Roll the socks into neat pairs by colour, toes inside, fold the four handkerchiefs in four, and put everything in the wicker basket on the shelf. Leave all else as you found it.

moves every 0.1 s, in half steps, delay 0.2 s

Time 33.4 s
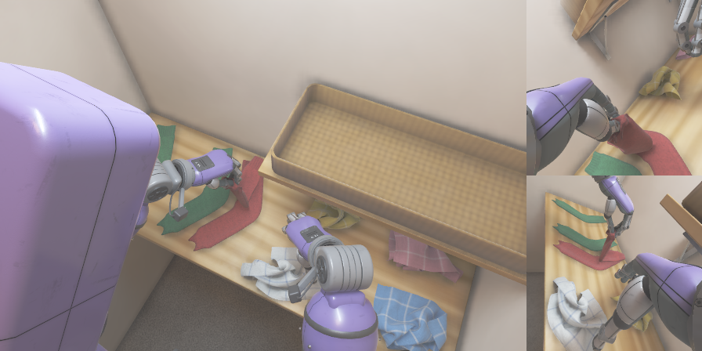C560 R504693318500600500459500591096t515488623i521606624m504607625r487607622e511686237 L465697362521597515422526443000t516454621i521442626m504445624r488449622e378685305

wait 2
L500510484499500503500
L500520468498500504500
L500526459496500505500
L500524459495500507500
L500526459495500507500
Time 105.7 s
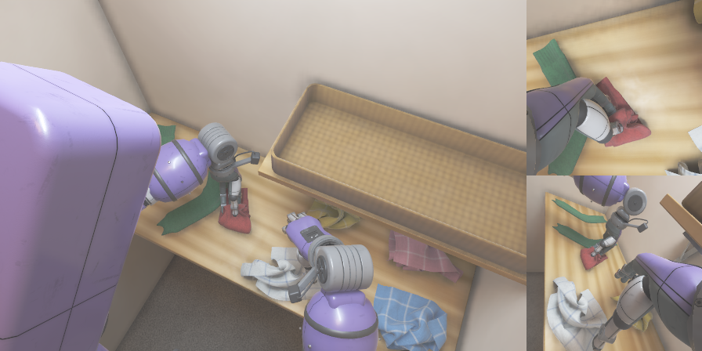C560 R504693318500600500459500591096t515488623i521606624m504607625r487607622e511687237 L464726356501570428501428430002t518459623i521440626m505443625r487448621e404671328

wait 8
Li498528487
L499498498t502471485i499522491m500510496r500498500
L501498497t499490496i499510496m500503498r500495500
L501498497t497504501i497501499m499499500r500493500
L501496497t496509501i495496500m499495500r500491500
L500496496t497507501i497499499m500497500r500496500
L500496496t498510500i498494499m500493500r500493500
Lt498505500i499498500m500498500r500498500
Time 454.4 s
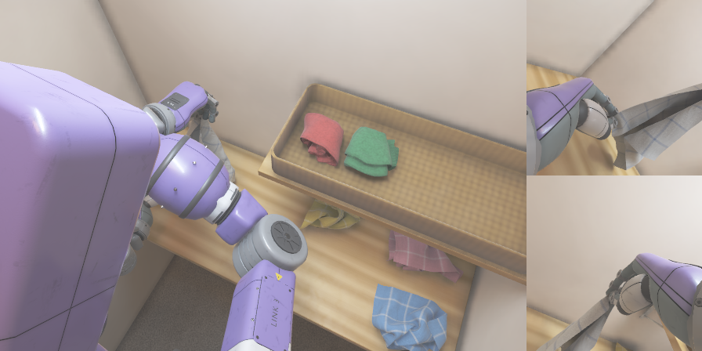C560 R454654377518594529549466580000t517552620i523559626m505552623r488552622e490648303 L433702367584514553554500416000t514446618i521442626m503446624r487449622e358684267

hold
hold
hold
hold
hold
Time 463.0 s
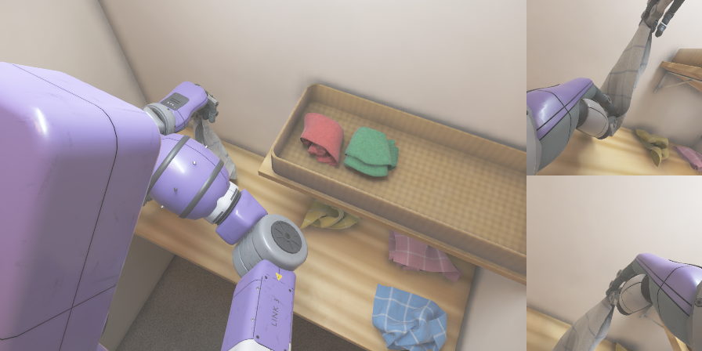C560 R454654377518594529549466580000t517552620i523559626m505552623r488552622e490648303 L448700361592538487478522405000t514445618i522442626m503445625r487450622e350678290

Le549536456
Lm502513493e558538456
Le565538456
Le571534460
Le578530463
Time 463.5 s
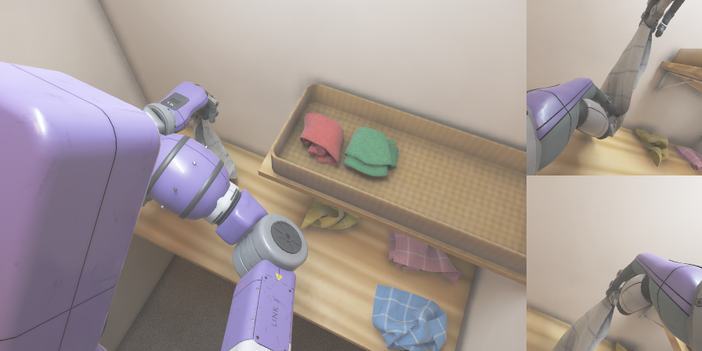C560 R454655377518594529549466580000t517552620i523559626m505552623r488552622e490648303 L448700361592538487478522405000t514445618i522442626m504445625r487450622e358684283

L500500500e568522473
Le540512486
hold
hold
hold
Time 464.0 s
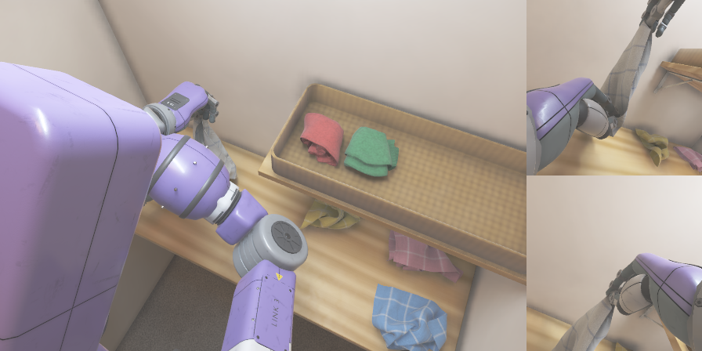C560 R454654377518594529549466580000t517552620i523559626m505552623r488552622e490648303 L448700361592538487478522405000t515445618i522442626m504445625r487450622e374691275

hold
hold
hold
hold
R506500499500498500500 L493498504505500504500
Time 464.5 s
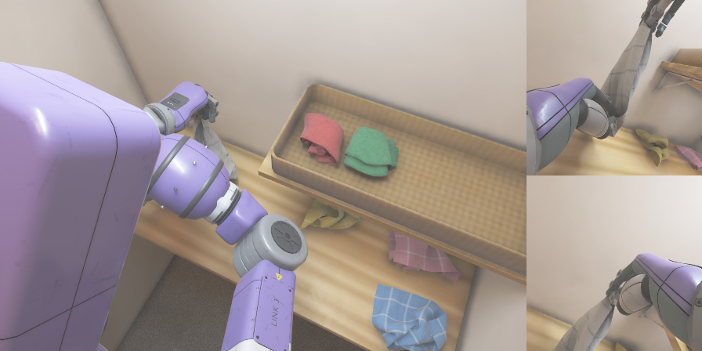C560 R454654377518594529549466580000t517552620i523559626m505552623r488552622e490648303 L448700361592538487478522405000t515445618i522442626m504445625r487450622e374691275

R511500499502496499500e524494498 L485496511509502508500
R515500498502494499500e533490497 L481494515511502512500
R517500497502494499500e535490496 L481494515511502512500
R516502496502492499500e534496495 L480494514513502511500
R516502496502492499500e534496495 L480492514513504511500
R516504496503492501500e536494494 L479490516514504513500
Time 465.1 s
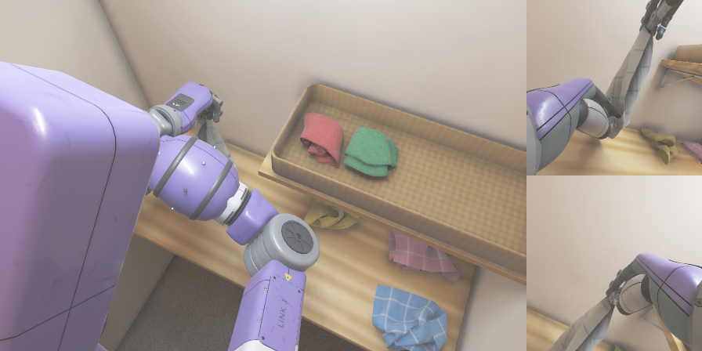C560 R456654377517593531546464581000t517552620i523559626m505552623r488552622e495646303 L444699364588545489475527407000t515445618i522442626m504445625r487450622e371690277

R516504496504492500500e535494492 L479488519514504513500
R516506496503492498500 L479486519516502512500
R516506496502492499500 L479486519517502513500
R518508495502492499500 L479486519515504514500
R515510494503492501500 L481484520515504514500
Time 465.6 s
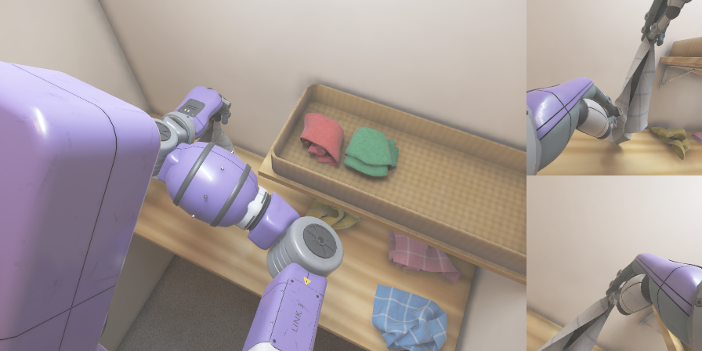C560 R461656376516592535539461584000t517552620i523559626m505552623r488552622e505646300 L438697369582556494468537413000t515445618i522442626m504445625r487450622e366688282

R515512494504492500500 L481484520517504513500
R515510494503492498500 L480482521518504515500
R515510494503490498500 L480480521518504515500
R513514495503490498500 L481480520516504516500
R512516493504490500500 L484480521516502516500
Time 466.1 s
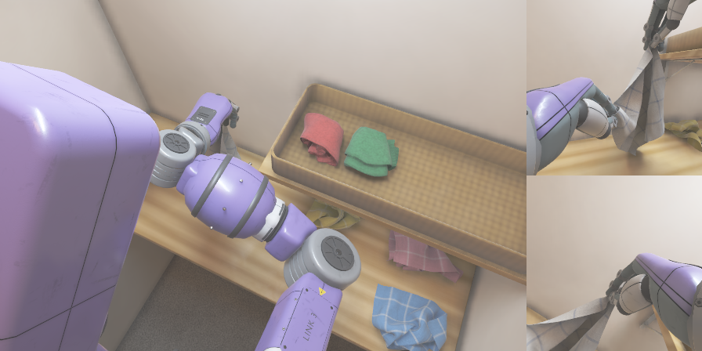C560 R464658375514591539533459585000t517552620i524559626m505552623r488552622e511648297 L433693374575566499461544419000t515445618i522442626m504445625r487450622e362685287

R510514494503492501500 L486480520517502513500
R510516494502492499500 L486478520517504513500
R509518495503490498500 L486476520517504513500
R509518495503490498500 L486476520518504515500
R508516493504492500500 L488476519518504515500
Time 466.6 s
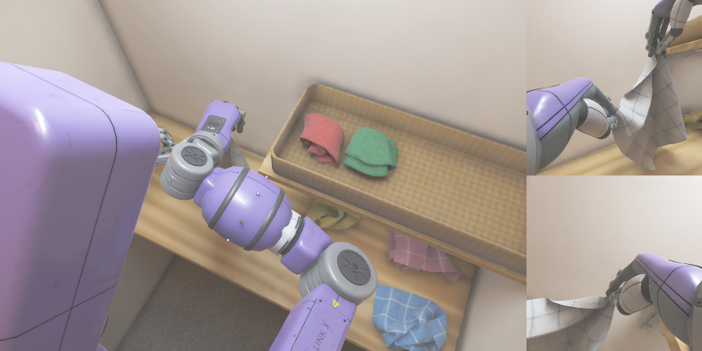C560 R467662373511590542525456586000t517552620i524559626m505552623r488552622e518652291 L428688380565576508451550428000t515445618i522441626m504445625r487450622e358682294

R506516494503492501500 L489476518515504514500
R506520494502492499500 L490476519515502514500
R504518495503492498500 L494476517514502513500
R502518496503492498500 L494478517514504513500
R502518496503492501500 L494478515514504513500
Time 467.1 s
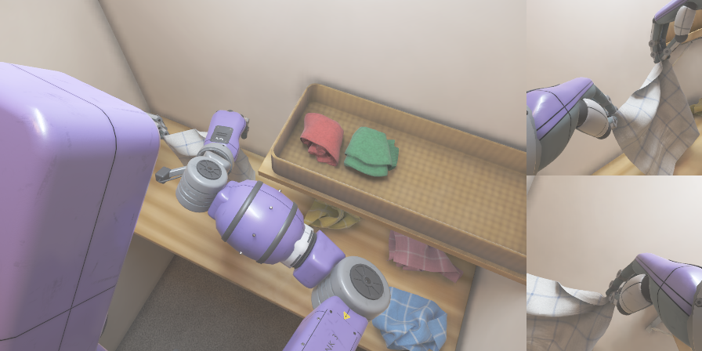C560 R469666372509589545519454587000t517552620i524559626m505552623r488552622e521654287 L425682384556581517444552436000t515445618i522441626m504446625r487450622e355679298

R501518497503492501500 L494478515514502513500
R501518497503492498500 L496478514514502513500
R498516497503492498500 L496478514513502511500
R498518497502494499500 L498478513513504511500
R498516497503494501500 L500482512512502509500e502494515
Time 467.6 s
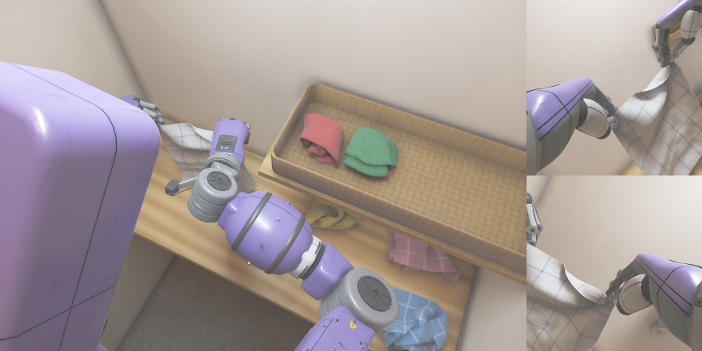C560 R469671371507587549511451586000t517552620i524559626m505552623r488552622e524656283 L423676389546584527435553445000t515445618i522441626m504446625r487450622e353675304

R499510498 L499488507507502505500e505500509
Le504502502
hold
hold
hold
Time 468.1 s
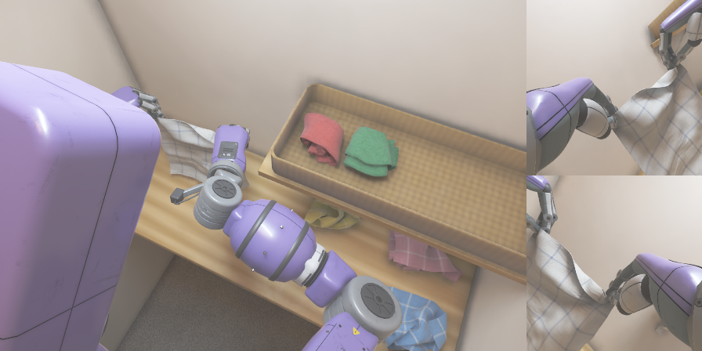C560 R469673371505586550508450586000t517552620i524559626m505552623r488552622e525658281 L423673391543585532432553450000t515445618i522441626m504446625r487450622e353674306

hold
hold
hold
hold
hold
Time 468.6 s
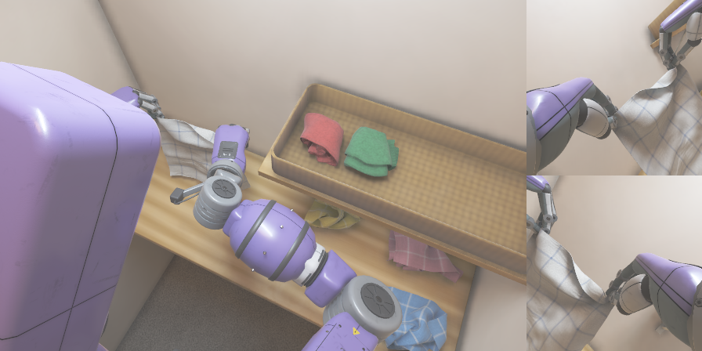C560 R469673371505586550508450586000t517552620i524559626m505552623r488552622e525658281 L423673391543585532432553450000t515445618i522441626m504446625r487450622e353674306

hold
hold
hold
hold
hold
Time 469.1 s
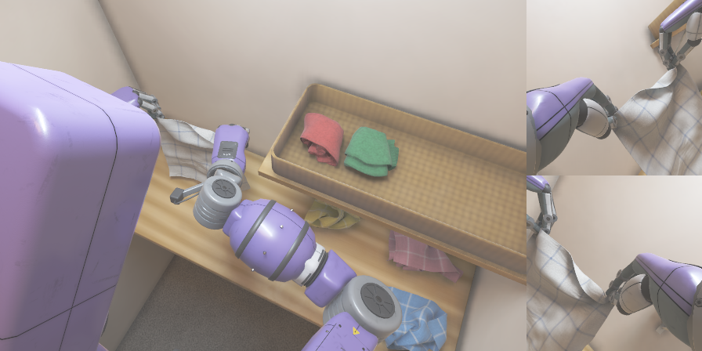C560 R469673371505586550508450586000t517552620i524559626m505552623r488552622e525657281 L423673391543585531432553450000t515445618i522441626m504446625r487450622e353674306

hold
hold
hold
hold
hold
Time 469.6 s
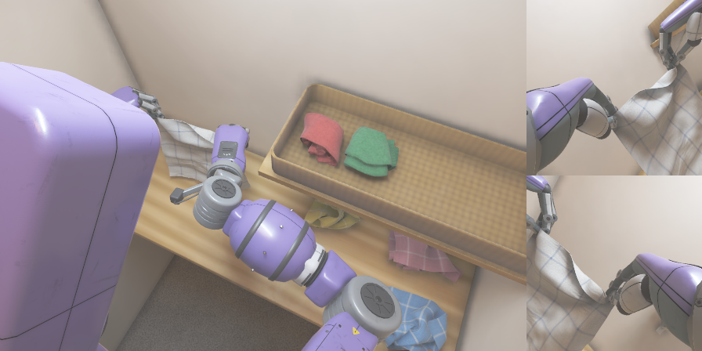C560 R469673371505586550508450586000t517552620i524559626m505552623r488552622e525657281 L423673391543585532432553450000t515445618i522441626m504446625r487450622e353674306

hold
hold
hold
hold
hold
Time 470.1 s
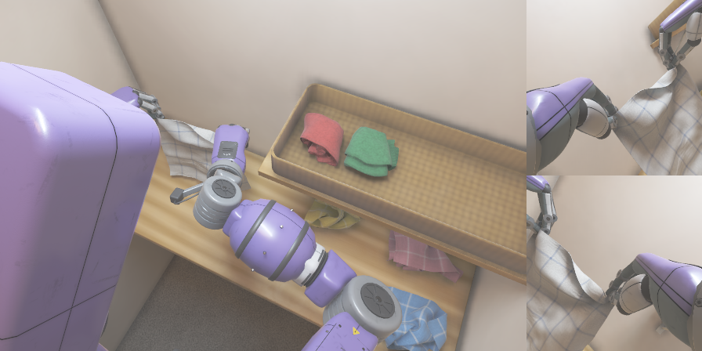C560 R469673371505586550508450586000t517552620i524559626m505552623r488552622e525657281 L423673391543585532432553450000t515445618i522441626m504446625r487450622e353674306

hold
hold
hold
hold
hold
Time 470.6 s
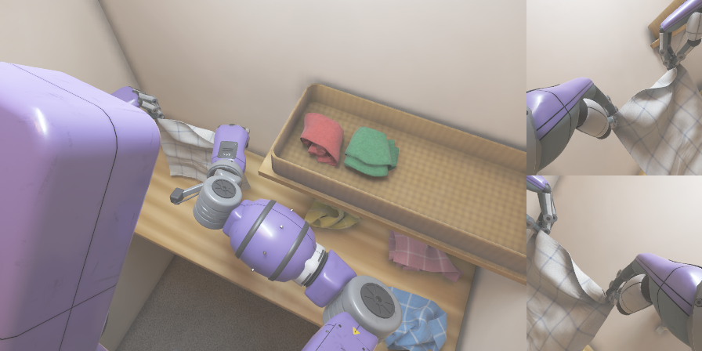C560 R469673371505586550508450586000t517552620i524559626m505552623r488552622e525657281 L423673391543585532432553450000t515445618i522441626m504446625r487450622e353674306

hold
hold
hold
hold
hold
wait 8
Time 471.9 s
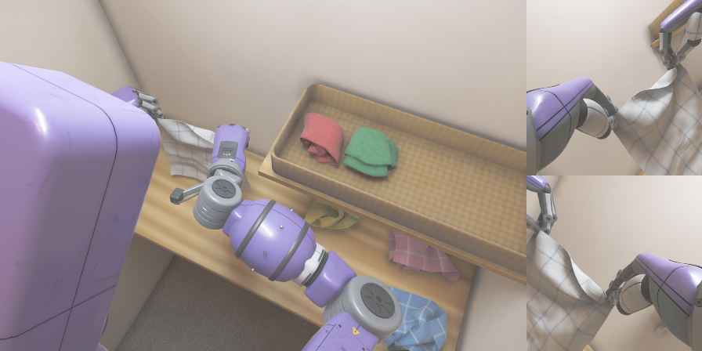C560 R469673371505586550508450586000t517552620i524559626m505552623r488552622e525657281 L423673391543585532432553450000t515445618i522441626m504446625r487450622e353674306

hold
hold
hold
hold
hold
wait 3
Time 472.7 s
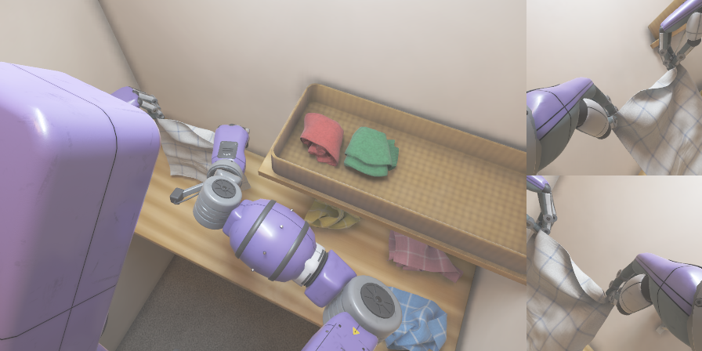C560 R469673371505586550508450586000t517552620i524559626m505552623r488552622e525657281 L423673391543585532432553450000t515445618i522441626m504446625r487450622e353674306

hold
hold
hold
hold
hold
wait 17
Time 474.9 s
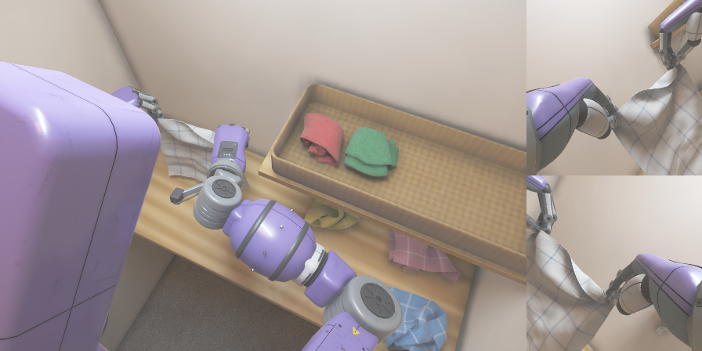C560 R469673371505586550508450586000t517552620i524559626m505552623r488552622e525658281 L423673391543585531432553450000t516444617i522440627m504446625r487450622e353674306

hold
hold
hold
hold
hold
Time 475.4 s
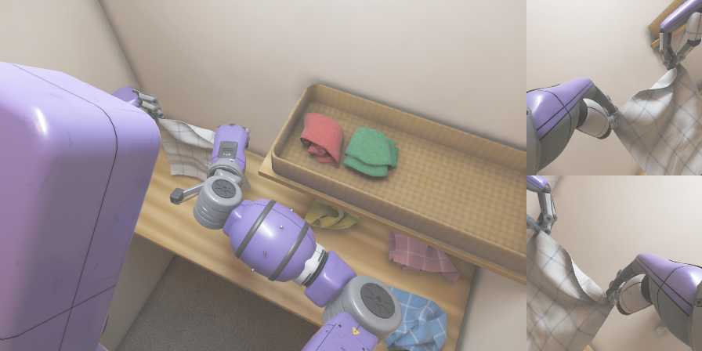C560 R469673371505586550508450586000t517552620i524559626m505552623r488552622e525657281 L423673391543585532432553450000t516444617i522440627m504446625r487450622e353674306

hold
hold
hold
hold
hold
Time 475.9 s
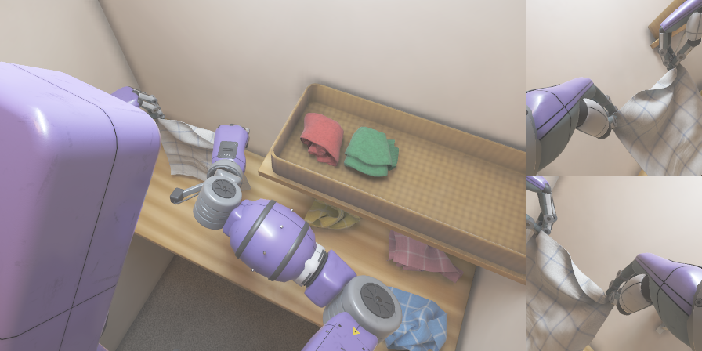C560 R469673371505586550508450586000t517552620i524559626m505552623r488552622e525657281 L423673391543585532432553450000t516444617i522440627m504446625r487450622e353674306

hold
hold
hold
Li497530485
hold
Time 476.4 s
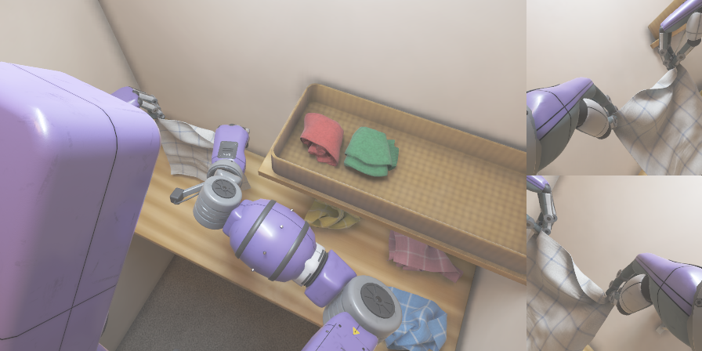C560 R469673371505586550508450586000t517552620i524559626m505552623r488552622e525657281 L423673391543585532432553450000t516444617i522440627m504446625r487450622e353674306

hold
hold
hold
hold
hold
